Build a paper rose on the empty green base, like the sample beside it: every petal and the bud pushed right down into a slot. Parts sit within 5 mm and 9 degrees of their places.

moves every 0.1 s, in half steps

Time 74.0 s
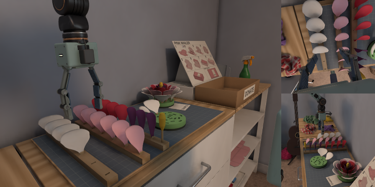C514 R458541375501600500561500579089e514418336

R456530462501520503500
R480528483499508502500
R497518498
hold
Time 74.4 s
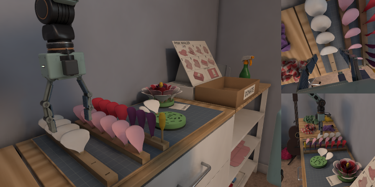C514 R450547368500600500571500571089e509423333

hold
R500500500
hold
hold
R502522501500500500509
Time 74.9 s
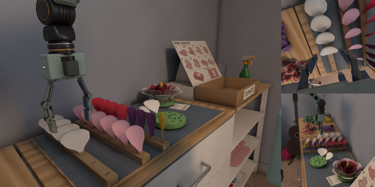C514 R450548368500600500570500571089e509423334

R502542501
R500548500
R500540500
R501524498
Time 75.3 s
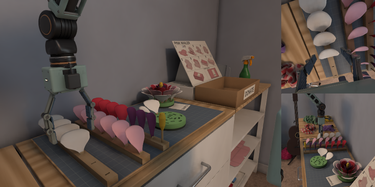C514 R450557368500600500570500571098e506428336

hold
R500500500
hold
R500500500500500500475
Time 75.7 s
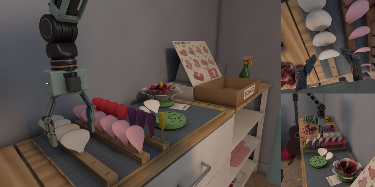C514 R450558368500600500570500571098e506428336

hold
hold
hold
hold
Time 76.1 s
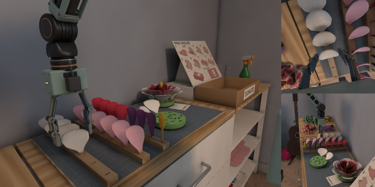C514 R450557368500600500570500571078e506428336

hold
R500502500500500500493
hold
hold
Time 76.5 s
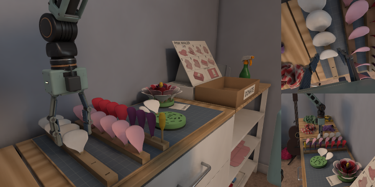C514 R450557368500600500570500571073e506428336

hold
hold
R500500500
R500498500
R500496500
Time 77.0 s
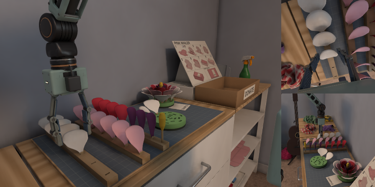C514 R450557368500600500570500571072e506428336

hold
hold
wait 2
R500498500
hold
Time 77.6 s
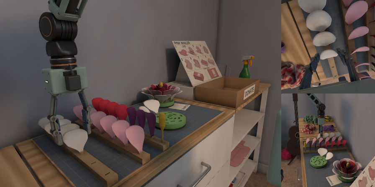C514 R450557368500600500570500571071e506427336

hold
hold
R500480500
R502456501500496500500
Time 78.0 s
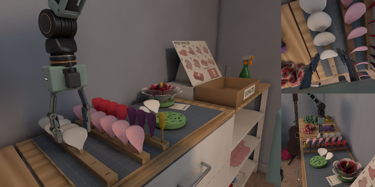C514 R450555368500600500570500571071e507426335

R509428504500484500500e529460485
R523410508500470500500
R544410517500452500500
R565428528500438500500
